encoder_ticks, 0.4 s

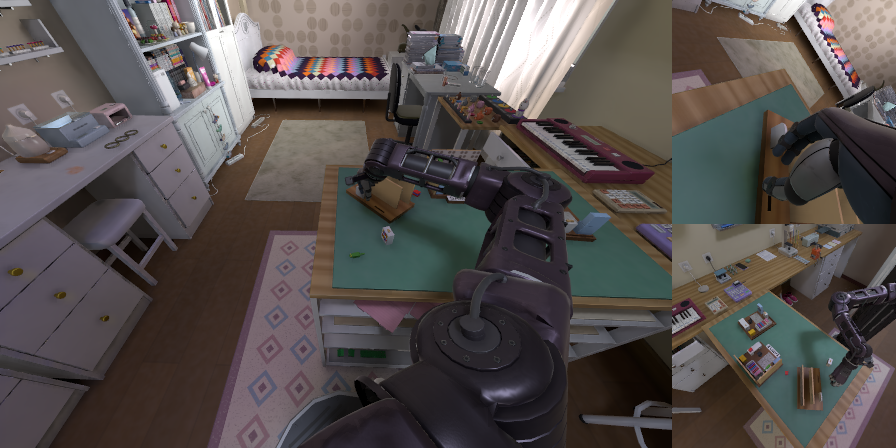R joints 59 80 -61 102 52 -69 49, 480 -454 110, -6 -12 -99, 90 -43 0, 21, tips 13 22 105, 20 56 105, 6 56 105, -8 34 55, -18 33 50. Torso joints 599. Base. Head -38 46. Camera 114 -53 536, 55 -43 -72, -62 -79 0
2716,2964,1351,3203,2640,1265,2611,21,13,22,105,20,56,105,6,56,105,-8,34,55,-18,33,50,599,0,0,2048,1615,2572

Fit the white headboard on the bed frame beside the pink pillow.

2764,2880,1344,3101,2592,1154,2744,22,13,22,105,20,56,106,6,56,106,-8,34,55,-18,33,50,599,0,0,2048,1615,2572
